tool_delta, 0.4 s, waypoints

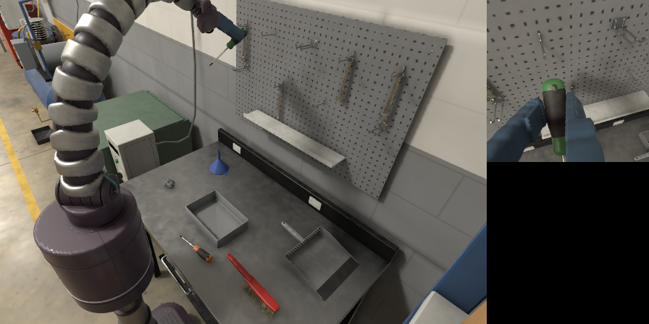R -7 302 1166, 73 58 37, 51 -11 -85, 30. Camera 1083, 1 62 79, 100 -2 0

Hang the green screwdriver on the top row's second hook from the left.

R526494491501506491470
